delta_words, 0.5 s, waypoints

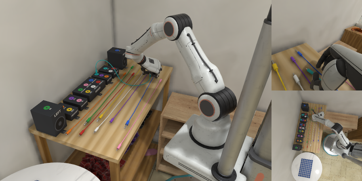R 109 752 1355, -3 91 42, 99 -2 11, 6, tips 25 47 154, 25 87 157, 9 61 105, -14 57 94, -30 55 85. Base. Camera 1620, 0 55 84, 100 -1 0

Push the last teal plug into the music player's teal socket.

R down 18 away 23 cw 4 close 1t500500500i500500500m500500501r500500500l500500500 B500500500
